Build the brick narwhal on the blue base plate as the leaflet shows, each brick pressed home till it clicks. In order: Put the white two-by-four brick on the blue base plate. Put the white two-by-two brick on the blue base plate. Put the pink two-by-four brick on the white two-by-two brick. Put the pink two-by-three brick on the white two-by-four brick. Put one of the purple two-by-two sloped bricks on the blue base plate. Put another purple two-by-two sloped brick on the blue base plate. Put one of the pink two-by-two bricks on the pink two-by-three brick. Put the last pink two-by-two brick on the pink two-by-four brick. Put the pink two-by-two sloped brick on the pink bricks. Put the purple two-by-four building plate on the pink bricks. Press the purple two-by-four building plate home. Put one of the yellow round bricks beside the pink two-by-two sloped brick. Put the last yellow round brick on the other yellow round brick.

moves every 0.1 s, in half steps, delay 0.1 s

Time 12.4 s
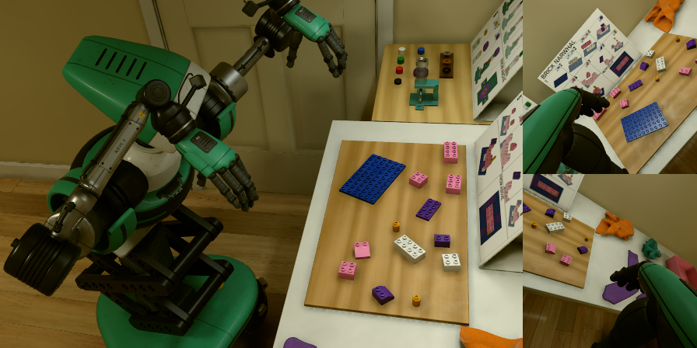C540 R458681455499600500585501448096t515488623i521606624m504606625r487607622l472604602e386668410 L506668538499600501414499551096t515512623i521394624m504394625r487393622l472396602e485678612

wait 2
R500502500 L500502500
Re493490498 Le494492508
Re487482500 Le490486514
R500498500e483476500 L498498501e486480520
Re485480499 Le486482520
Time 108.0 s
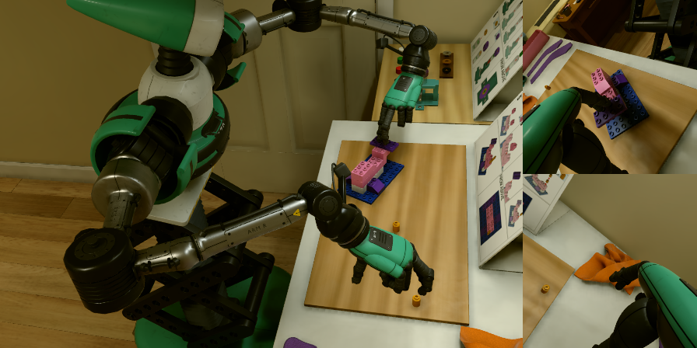C540 R527702409500600500597500476096t515489623i523605625m506600626r490541566l478539559e423652387 L553723548499600499563501578096t516512623i524394624m506392625r490460566l479461559e505668612

Lm501505501
R503498508t500509502i500496501m500496500 L501504502
R506496530500492500500t500515502i500490501m500489500 L501488504
R511494557500484500500t500516501i500489500m500489500 L501468504
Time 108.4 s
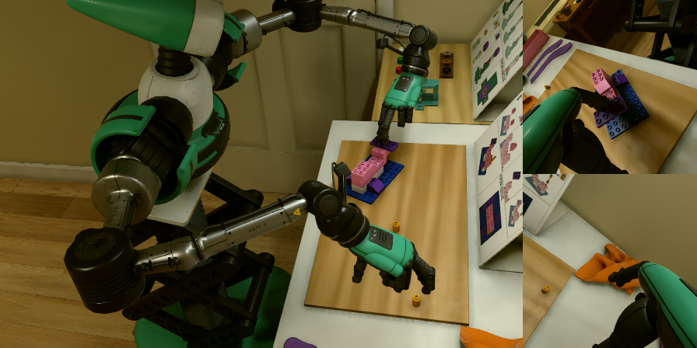C540 R527702409500600500597500476096t515490623i524603625m506605626r490541566l478539559e423652387 L553723547499600499563501578096t516512623i524394624m506393625r490460566l479461559e505668612

R518496583500478500500t500511500m500489500 L501446502m499500500
R521502598500474500500t500510500i500492499m500489500 L504430499500492500500m499497499
R521508609500472500500t500512500i500489500m500488500e558464516 L514418491500476500500
R523514615500470500500t500513500i500488500m500488500 L523420481500458500500
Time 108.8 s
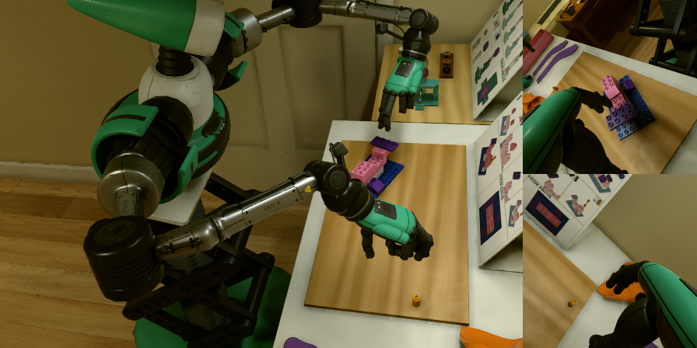C540 R531702428500600500600500493064t515509625i523588625m506588626r490541566l478539559e431648388 L554711548500600500559500581096t516512623i524394624m506395626r490460566l479461559e504665613

R524520617500468500500t500510500i500488500m500488500 L533448474500444500500
R525528616502468499500t500509500i500488500m500487500 L534480476498442501500e493488509
R524534612502470499500t500504500m500492500 L522496484498464501500
R523542609502472499500t501506499i500497500m500496499l501500499e580492540
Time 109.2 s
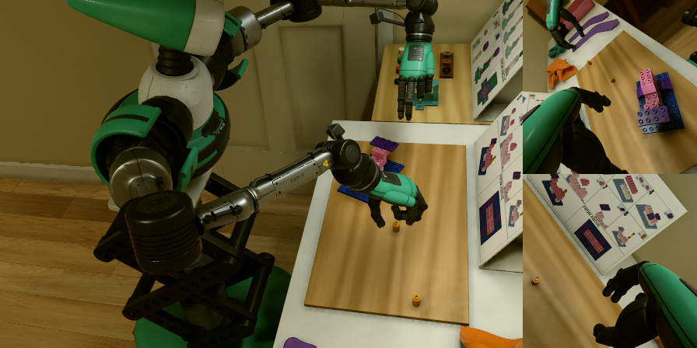C540 R536706452500600500599500516035t515522625i523573626m506572626r490541566l478539559e446642394 L560701543499600500526500597096t516512623i524394624m506394625r490460566l479461559e504661614

R521554603502472499500t500501500i500497500m500497500l501500500e578502543
R519564593502474499500t500503499m500497499e577512545
R517574573501480497500t501511497i500493498m500493498r500500498l500500499
R511578551501488497500t500499500i500499500m500499500r500500501l500500501
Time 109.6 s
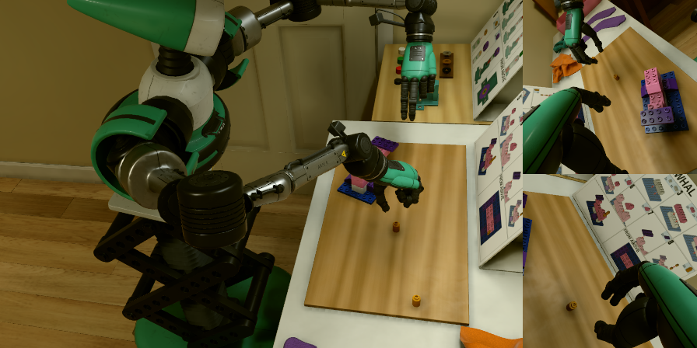C540 R541718473499600500594501535027t515526624i523569625m506568625r490541566l479539559e462642403 L560702543499600500524500597096t516512623i524394624m506394625r490460566l479461559e503661614

R506572530502492499500t500505499i500497499m500497499r500500499l500500499
R505554513t499495502i500502501m500503501r500500501l500500501
R501528502
R500508500
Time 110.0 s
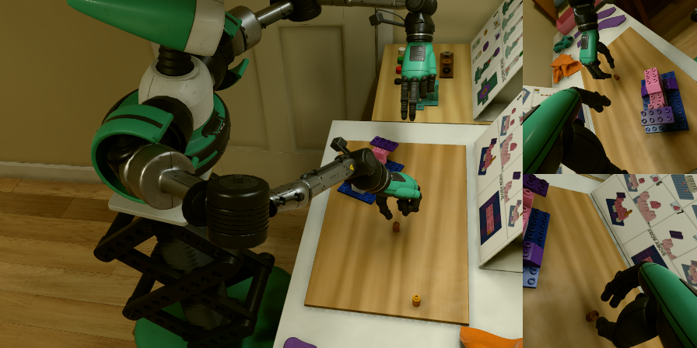C540 R542731478499600500592501540023t515528624i523567625m506566625r490541565l479539559e470649408 L560702542500600500524500597096t516512623i524394624m506394625r490460566l479461559e503661614

Rt500499500
R500500500
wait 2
R499516498
R499532496500502500500e508512506
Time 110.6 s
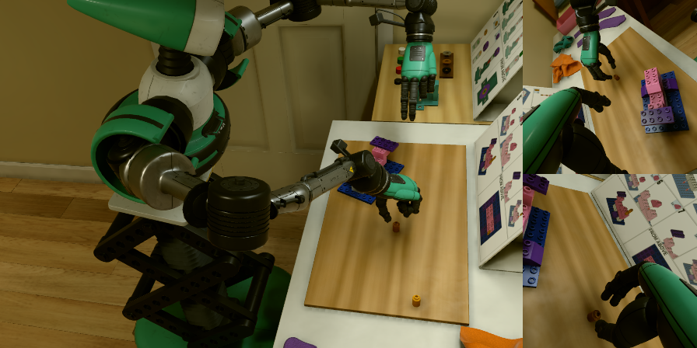C540 R542732478500600500592500539026t515526624i523568625m506568625r490541566l479539560e471650408 L560702542500600500524500597096t516512623i524394624m506394625r490460566l479461559e503661614

R499538496 L500500500
R499532498t500503500i500497500m500498500
R500522500t500505500i500495500m500496500
R500510500t500505500i500495500m500495500
